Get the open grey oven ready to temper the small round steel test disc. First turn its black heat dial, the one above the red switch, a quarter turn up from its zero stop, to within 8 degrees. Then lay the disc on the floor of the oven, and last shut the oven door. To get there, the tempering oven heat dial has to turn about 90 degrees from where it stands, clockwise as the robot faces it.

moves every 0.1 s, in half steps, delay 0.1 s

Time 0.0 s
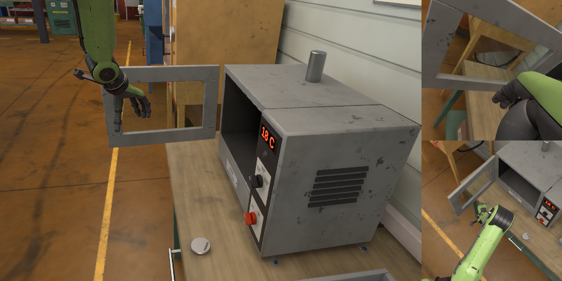C529 R443596453500600500537500593096t515488623i521606624m504606625r487607622e442483398

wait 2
Ri501500500r500489501
Ri502500500m501500500r500458494
Rm502500500r502437467
Rm502500500r503451448
Ri501500500r502480459
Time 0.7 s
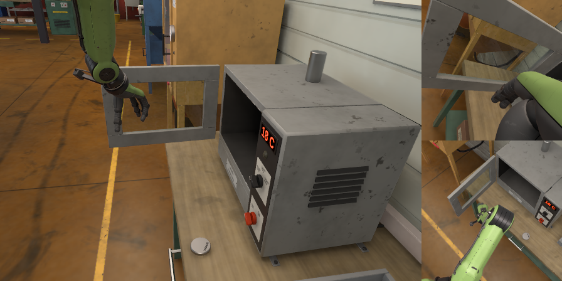C529 R443596453500600500537500593096t515488623i523605624m505606625r489548601e442483398

Rr501497481
Rr500499493
Rt500501500i500499500m500499500r500500495
R501498498501502498500t500509501i500488501m500491500
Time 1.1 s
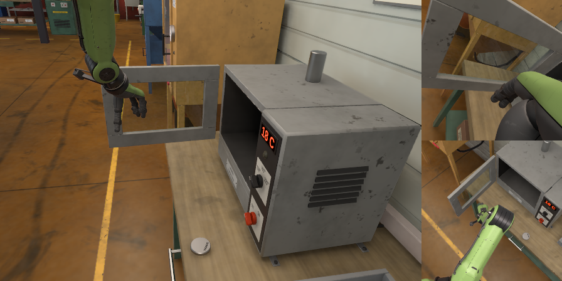C529 R443596453500600500537500593096t515488623i524605624m506606625r490539569e442483398

R504496497504504497500t500511501i500485501m500488500r500501498
R509490496507508495500t500514501i500487500m500488500
R516486491513512493500t500512500i500489500m500488500
R524480486517516489500t500511500i500495500m500489500
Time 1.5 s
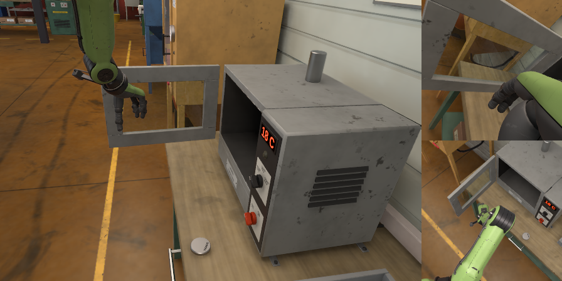C529 R445595453503600505541495591074t515502625i524589625m506593625r490540566e444484394

R531474480519522485500t500506500i500496500m500495500
R535470478522524485500t500502500i500499500m501500500
R535470478520526484500t500507500i500495500m500497500r500500499
R535468478520526484500t500499500i500499500m500499500r500500501
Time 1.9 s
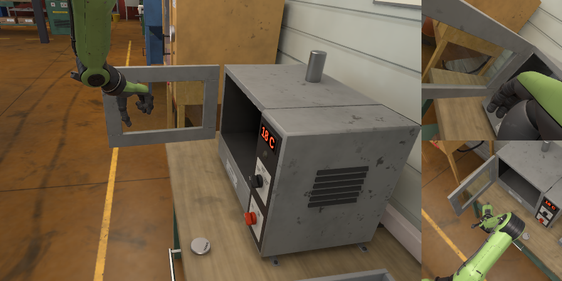C529 R453589449515597518554476581060t515510624i524584625m507586625r490540566e448487382

R537466477518528484500t500506500i500497500m500496500r500500499
R538464475518528484500t500498500i500502500m500499500r500500501
R539462474518528484500
R540460472518528483500m500501500
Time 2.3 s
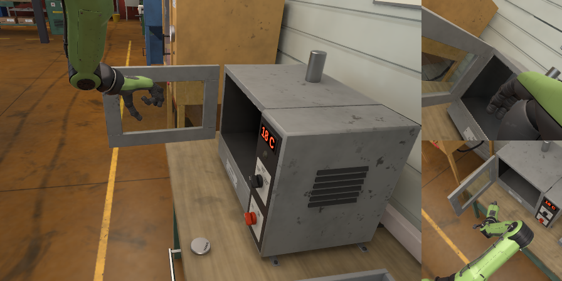C529 R460582445529592526564461566054t515513625i524581625m506583625r490540566e450490374

R540460472517528482500
R540460472516528484500
R542458473518528484500
R543458471518528483500
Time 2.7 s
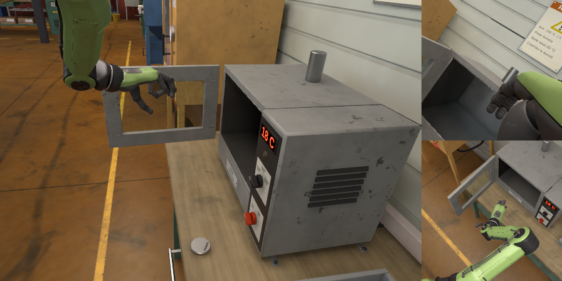C529 R471571438548582530571443542058t515511624i524583625m506583625r490540566e452494365

R543456466518528483500
R543456466518528483500
R543456466517528482500
R543454466517528482500
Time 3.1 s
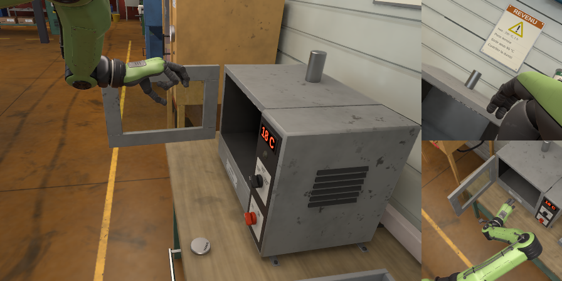C529 R480563432562573529570432520058t515511624i524583625m506583625r490540566e452496362

R543454466518528483500
R544454465519526481500
R545454463519526481500
R545454463519526481500
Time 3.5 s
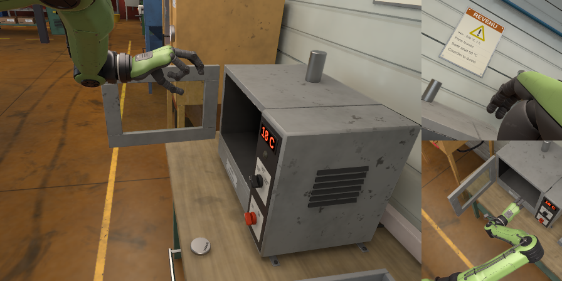C529 R492551423578558523560420493058t515511624i524583625m506583625r490540566e452497358

R545452463519526481500
R543452462519524478500
R544452460519524478500
R544450460520524479500
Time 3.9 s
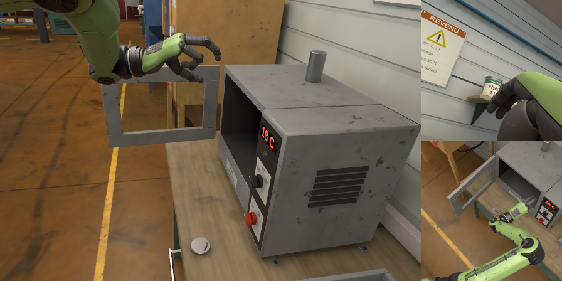C529 R503540415590542515544415471058t515511624i524583625m506583625r490540566e452498356

R545450459520522479500
R539456462518520480500
R532462465517516482500
R525472475512512486500
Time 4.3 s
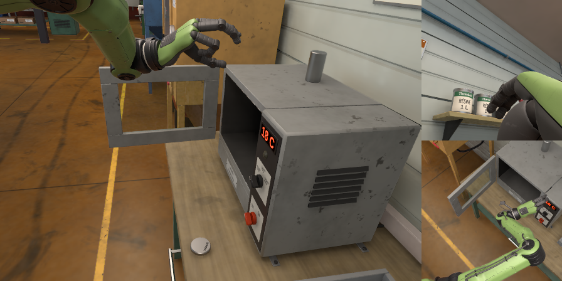C529 R512529406596527505526416453058t515511624i524583625m506583625r490540566e452498355

R515482485507506492500
R507490492505504496500
hold
hold
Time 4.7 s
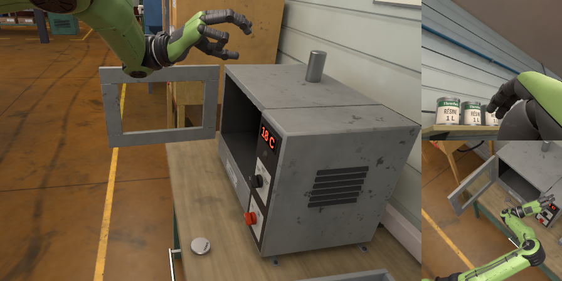C529 R516525403598521502519417447058t515511624i524583625m506583625r490540567e452498355

hold
R499502502
R499508502e500506500
R499514502e500516500
R500522500e500522500
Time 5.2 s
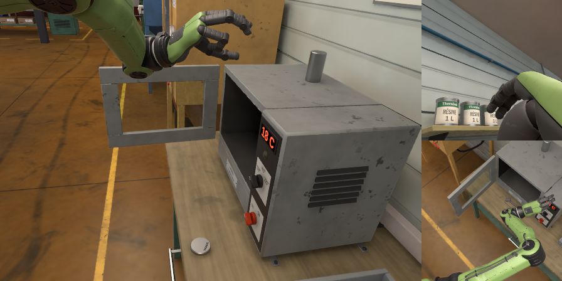C529 R515526403598521502519417447058t515511624i524583625m506583625r490540566e452498355

R500528500e500526500
R500534500e500534500
R499540502e499540502
R499548502e501544503
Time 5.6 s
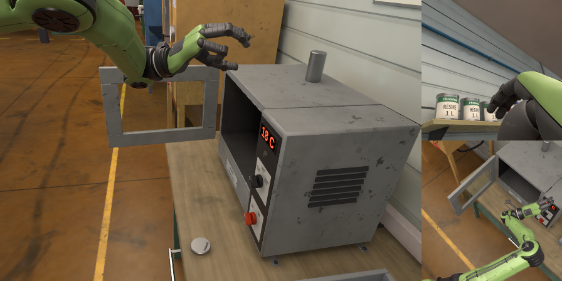C529 R515532402598521502519417447058t515511624i524583625m506583625r490540566e452505355

R499552502e501546503
R501550503e501544503
R501546503e501544503
R499546502e500544500
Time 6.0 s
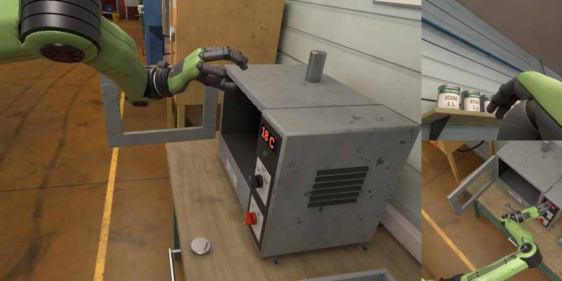C529 R516545403598521502519417447058t515511624i524583625m506583625r490540567e452517355

R499544502e500544500
R499546502e500544500
R499546502e500544500
R499544502e500544500
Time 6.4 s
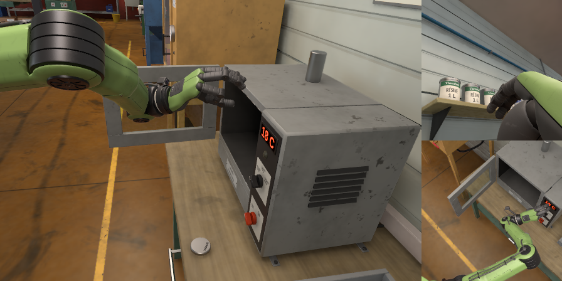C529 R515555403598521502519417447058t515511624i524583625m506583625r490540567e452527355

R499544502500502500500e500542500
R499544502e500544500
R499546502e500544500
R501546503e500544500
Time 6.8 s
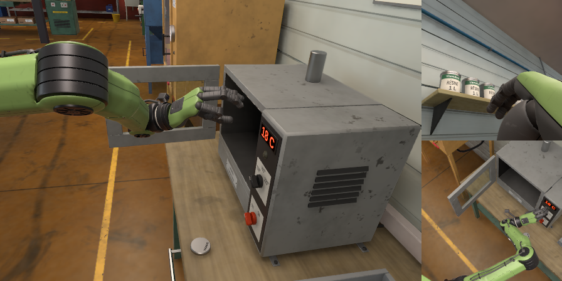C529 R515565403598521502519417448058t515511624i524583625m506583625r490540567e452537356

R502542501e500544500
R499542502e500544500
R499544502e500544500
R499546502e500544500
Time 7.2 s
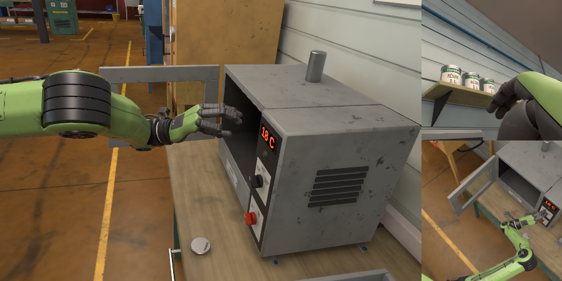C529 R516573403598521502519417448058t515511624i524583625m506583625r490540567e452545355

R499546502e500544500
R499544502e500544500
R499546502e500544500
R499544502e500544500
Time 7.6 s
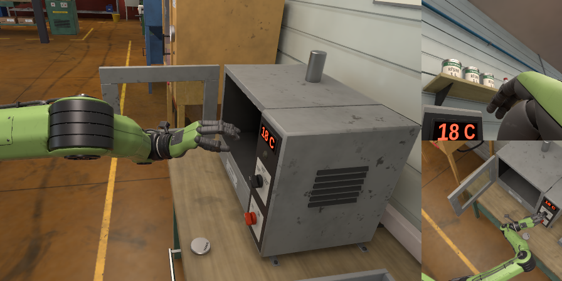C529 R515584403598521502519417448058t515511624i524583625m506583625r490540567e452555355

R500544500e500544500
R500546500e500544500
R499546502e500544500
R499546502e500544500
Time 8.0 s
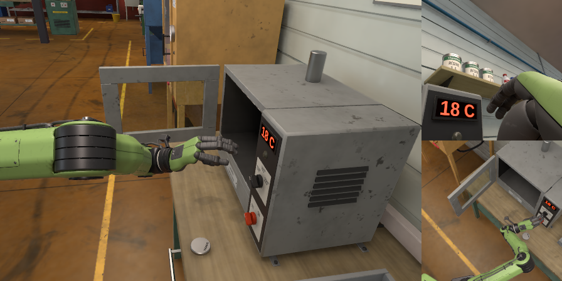C529 R515594402598521502519417447058t515511624i524583625m506583625r490540567e452565355

R501544503e500542500
R501544503e500544500
R499542502e500542500
R499540502e500542500
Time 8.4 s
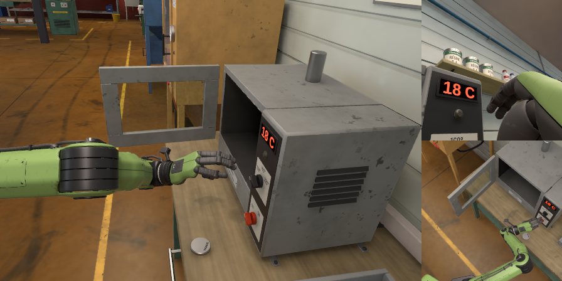C529 R516605403598521502519417448058t515511624i524583625m506583625r490540567e452577355

R499536502e499542497
R500528500e499534497
R500520500e500524500
R500512500e500512500
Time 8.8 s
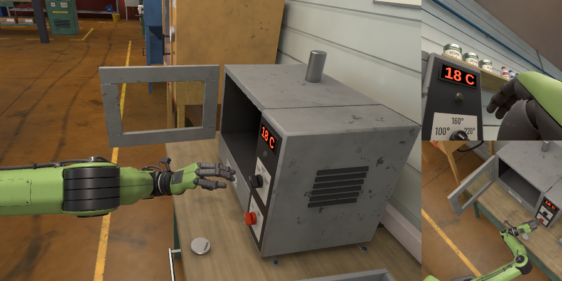C529 R516612403598521501519417447058t515511624i524583625m506583625r490540567e452585355

hold
R498502499
hold
hold
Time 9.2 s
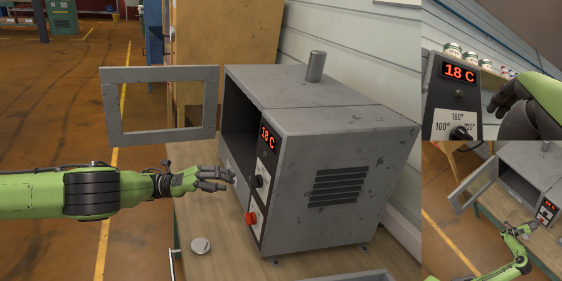C529 R516613403598521501519417447058t515511624i524583625m506583625r490540567e452586355

hold
R508500502t500507500i500493500m500493500
R520498502498498499500t500512500i500488500m500488500
R533496502t500512500i500488500m500488500
R545494501498496499500t500511500i500489500m500489500
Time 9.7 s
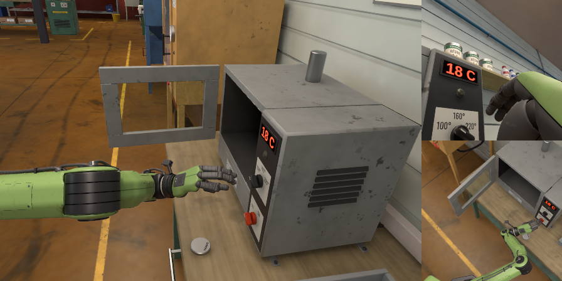C529 R519613403598521502519417448040t515519625i524574625m506574625r490540567e452585356

R546494502496496498500t500503499i500498499m500498499r500500499
R541496504496494498500t501515496i499492498m500492497r500500497
R534498505498494499500t500501500i500499500m500499500r500500499
R527498505t501512497i499493499m500493498r500500499
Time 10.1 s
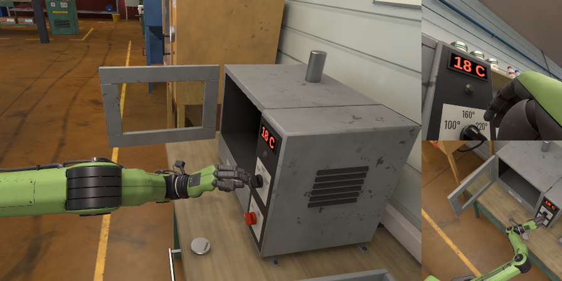C529 R527612403598520504519416450024t515528623i523567624m506567624r490540565e452585358

R520500504498496499500t499496502i501501501m500501502r500500502
R514500503t500505499i500498500m500497500r500501500
R508498502500498500500t500495502i501503501m500503502r500500501
Rt500496501
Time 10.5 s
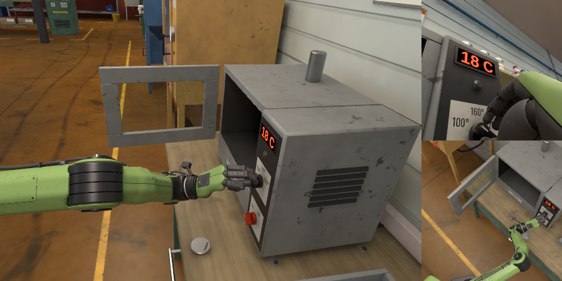C529 R533612404598519507520415451016t515533623i523564625m506563625r490541565e452584360

Rt500495501
Rt500498500m500501500
Rt500505500i500496500m500495500
Ri500495500m500494500
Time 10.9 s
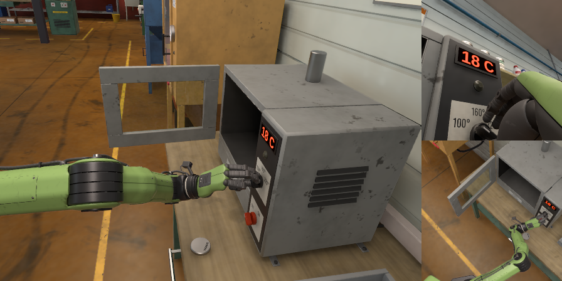C529 R533611404598519507520415451021t515529624i524565625m506565626r490540566e452584359

Rt500505500i500495500m500494500
Rt500505500i500494500m500494500
Rt500499500i500494500m500494500
Rt500499500i500498500m500494500
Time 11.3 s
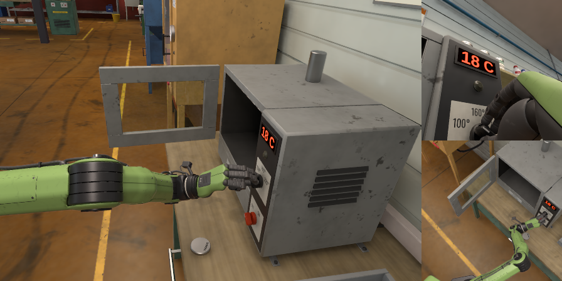C529 R532611404598519507520415451011t515532625i524560626m506556626r490540566e452584359

Rt500503499i499497499m500496499
Rt501517495i498491497m499494496r500500499
Rt503529489i497485494m499489493r500500497
Rt505537482i496479491m499484490
Rr500500497
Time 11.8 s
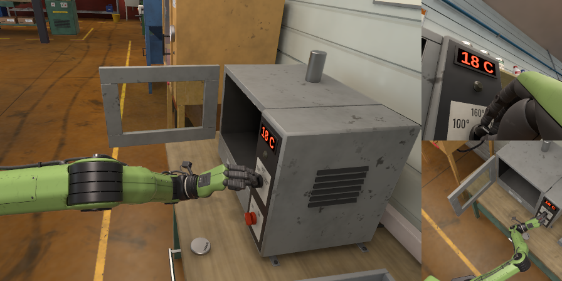C529 R532611404598519507520415451008t515534624i525559626m506553625r490540563e452584360

R500502500504498502500r500500497
R501502498507498504500
R502502496513496505500r500500497
R502502496521494507500
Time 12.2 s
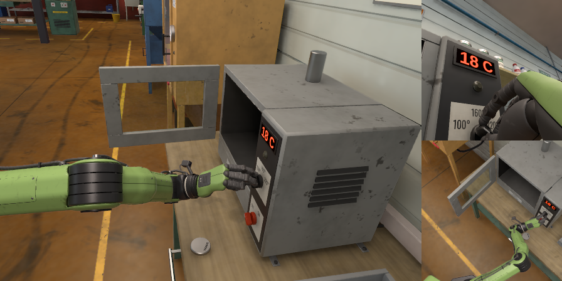C529 R532611405598519509521417448006t514534624i527558626m503554625r490540561e452584359

R502502496529492509500i493480491m502484491r500501497
R502502496533490511500
R502502496535490510500
R502502496535490510500t506536482r500501499
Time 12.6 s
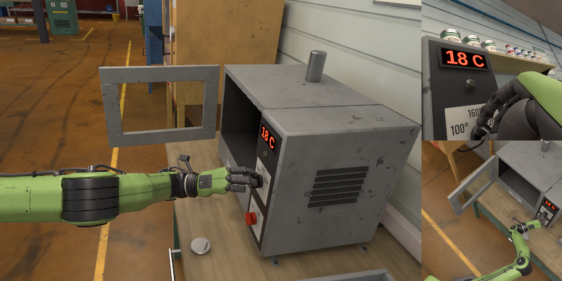C529 R533611404595522522531434431005t515535624i530555625m506554625r490541557e452588351

R502502496536492513500
R502502496536492513500i489482491m499485491r500501499
R502502496536494513500
R501504498536496513500
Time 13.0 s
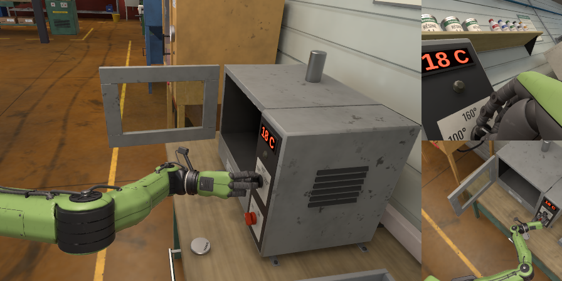C529 R533611404592522533539458418005t514534624i530554625m504553624r490542556e451597344

R499504497536498513500t507537481i489481490m501484491r500501500
R500504500535500512500
R500504500535502512500
R499506502536504513500i491479489m499486492
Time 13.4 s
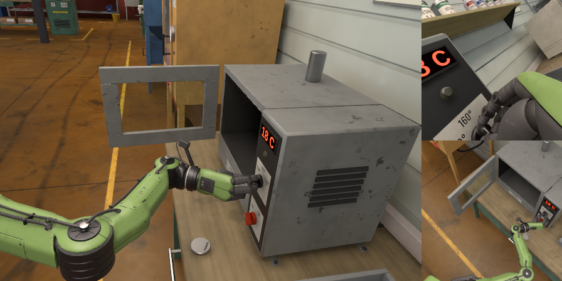C529 R533611403590520538541485410006t515534624i528556625m507553624r490543556e451610342

R499506502536508513500t508537481m498487493
R501508503535508512500
R500508504535510512500t507536482m502487493
R499508506535510512500
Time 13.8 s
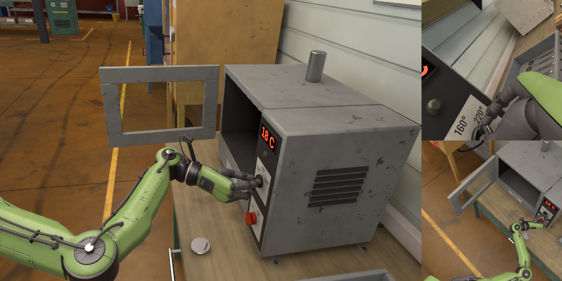C529 R533611403592517537535513407005t517535624i523560626m504550624r490543556e451621347

R499506506533512511500t505535482m501489493
R499500506533512511500t502536482m498491495
R500498504529512509500t500536482i498484493m496486491
R501498503526512507500
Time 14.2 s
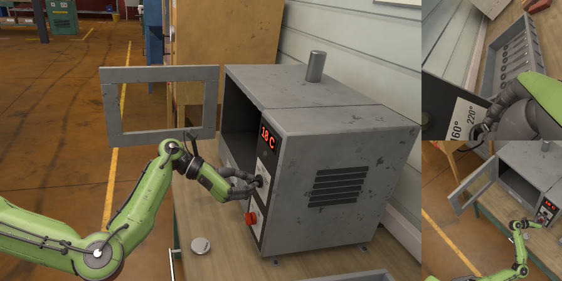C529 R533612404593516532525535410004t518536624i522557625m508553625r490543556e451626353

R502500501523510508500t503534483m497483490
R501502503519510506500
R501502503516508504500
R501502503512506504500
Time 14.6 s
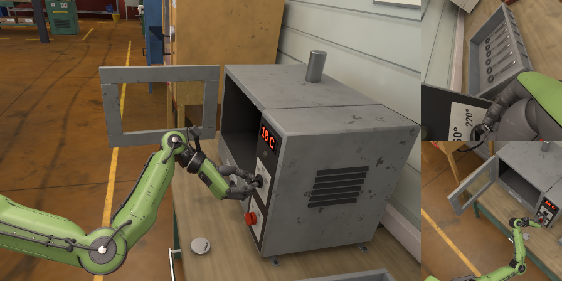C529 R533612404595516528516552416004t516537624i522557625m507555625r490543556e451629360

R501502503507504504500t505533483m498481488
R501502503504502502500
R502502501502502501500
hold
